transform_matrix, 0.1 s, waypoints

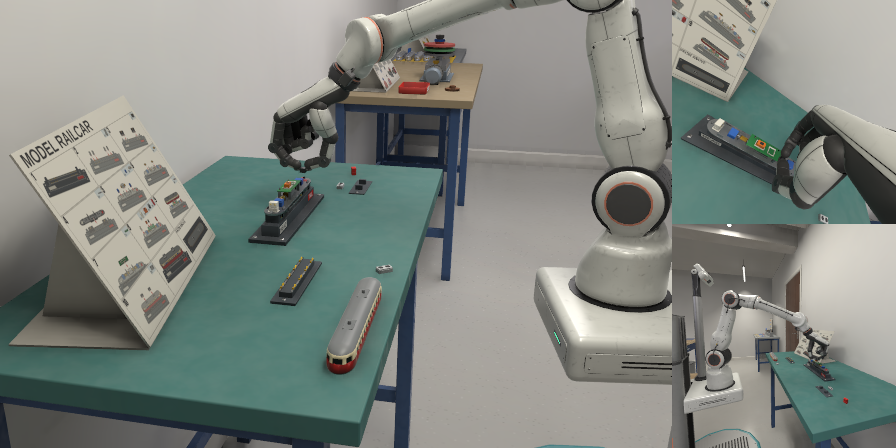R 640 -218 92, -1 -1 -100, 97 -22 -1, 0, tips 24 51 155, 26 78 157, 10 63 90, -14 59 80, -31 59 73. Base. Camera 485 1193 485, 6 -94 -34, -100 -6 0
matrix: 0.224 0.975 -0.009 0.640 0.975 -0.224 -0.007 -0.218 -0.009 -0.007 -1.000 0.092; gripper: 0.000; thumb: 0.024 0.051 0.155; index: 0.026 0.078 0.157; middle: 0.010 0.063 0.090; ring: -0.014 0.059 0.080; little: -0.031 0.059 0.073
base: 0.000 0.000 0.000

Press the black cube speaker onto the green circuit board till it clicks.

matrix: 0.221 0.975 0.002 0.661 0.975 -0.221 -0.004 -0.205 -0.003 0.003 -1.000 0.087; gripper: 0.001; thumb: 0.025 0.058 0.152; index: 0.027 0.073 0.153; middle: 0.009 0.063 0.090; ring: -0.015 0.061 0.079; little: -0.030 0.059 0.073
